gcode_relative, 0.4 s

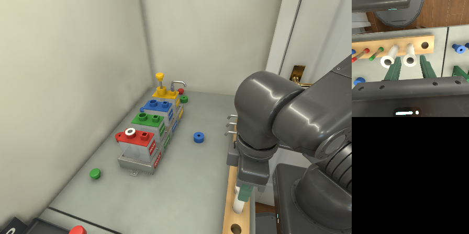R 296 117 136, 0 0 -100, -1 100 0, 41. Base. Camera 342 376 516, 29 -74 -61, -95 -32 -7

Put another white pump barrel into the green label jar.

G91 G1 X0.2 Y-0.3 Z0.9 A0.0 B0.0 C0.0 S26.9
